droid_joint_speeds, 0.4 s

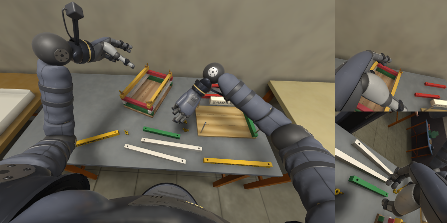R joints 58 20 -60 89 101 -91 -108, 445 21 153, 12 42 -90, -96 30 1, 29, tips 15 25 124, 24 69 125, 7 69 125, -10 40 66, -21 39 60. L joints 30 34 6 127 51 -88 72, 535 233 360, 35 -73 -58, -91 -42 -1, 96, tips 15 12 123, 23 -106 124, 6 -106 125, -10 -40 67, -22 -39 60. Torso joints 743. Base. Camera 122 14 625, 58 11 -81, 18 -98 0

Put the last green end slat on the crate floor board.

[-0.04, -0.50, -0.29, -0.49, -0.16, -0.01, -0.46, 0.69, 0.000, 0.000, 0.000, 0.000, 0.000, 0.000, 0.000, 0.000, 0.000, 0.000, 0.000, 0.000, 0.000, 0.000, 0.000, 0.01, 0.00, -0.01, 0.00, 0.00, 0.00, 0.00, 0.00, 0.000, 0.000, 0.000, 0.000, 0.000, 0.000, 0.000, 0.000, 0.000, 0.000, 0.000, 0.000, 0.000, 0.000, 0.000, -0.001, 0.000, 0.000, 0.000]
